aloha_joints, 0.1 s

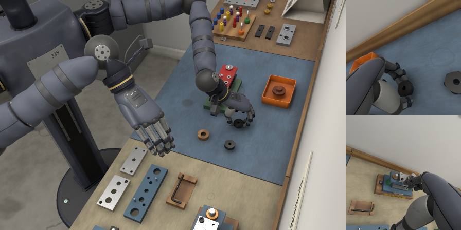R joints 103 10 -76 85 -115 97 -110, 573 37 312, 0 0 -100, 100 0 0, 96, tips 15 -12 123, 21 106 124, 4 106 125, -13 107 122, -28 104 102. L joints 91 61 -112 102 46 -72 101, 559 392 21, 0 0 -100, -70 -71 0, 30, tips 15 -25 124, 24 -69 125, 5 -69 125, -9 -40 59, -21 -39 54. Torso joints 712. Camera 1002 -218 915, -54 40 -74, 68 73 -10
[1.587, 1.070, -1.954, 1.788, 0.807, -1.254, 1.759, 0.31, 0.015, -0.025, 0.124, 0.024, -0.069, 0.125, 0.005, -0.069, 0.125, -0.009, -0.040, 0.059, -0.021, -0.039, 0.054, 1.798, 0.173, -1.319, 1.477, -2.001, 1.692, -1.917, 1.00, 0.015, -0.012, 0.123, 0.021, 0.106, 0.124, 0.004, 0.106, 0.125, -0.013, 0.107, 0.122, -0.028, 0.104, 0.102, 0.712]

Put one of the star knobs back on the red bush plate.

[1.610, 1.085, -1.940, 1.806, 0.826, -1.278, 1.736, 0.15, 0.017, -0.046, 0.118, 0.022, -0.057, 0.122, 0.006, -0.058, 0.121, -0.010, -0.040, 0.058, -0.021, -0.040, 0.052, 1.798, 0.174, -1.319, 1.479, -2.001, 1.693, -1.916, 1.00, 0.015, -0.012, 0.123, 0.021, 0.106, 0.124, 0.004, 0.106, 0.125, -0.013, 0.107, 0.122, -0.028, 0.104, 0.102, 0.712]
